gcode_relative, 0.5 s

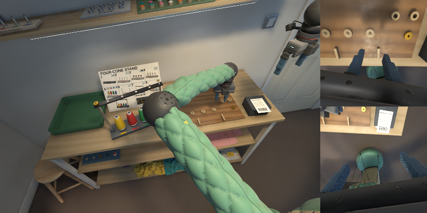R 580 -214 423, 0 0 -100, 0 -100 0, 110. L 756 -71 139, 0 1 -100, -48 -88 0, 40. Base. Camera 271 464 855, 64 -19 -75, -39 -91 -11

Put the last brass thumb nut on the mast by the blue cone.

T1 G91 G1 X0.0 Y-0.3 Z0.0
T2 G91 G1 X-12.6 Y-96.0 Z-52.2 A0.3 B-0.1 C11.9 S40.1
